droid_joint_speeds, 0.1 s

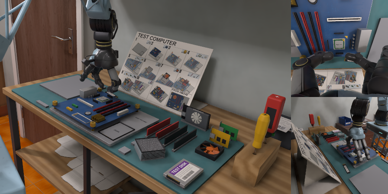R joints -19 29 18 106 -14 42 -54, 611 350 81, 8 3 -100, -14 99 2, 32, tips 0 -29 158, 30 125 157, 0 26 160, -30 125 157. Torso joints 464. Base. Camera 79 -598 514, 57 72 -39, 80 -59 8

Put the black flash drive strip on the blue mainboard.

[0.22, 0.30, 0.37, -0.39, -0.19, 0.14, -1.15, 0.79, 0.000, 0.000, 0.000, 0.000, 0.000, 0.000, 0.000, 0.000, 0.000, 0.000, 0.000, 0.000, 0.000, 0.000, 0.000, 0.00]
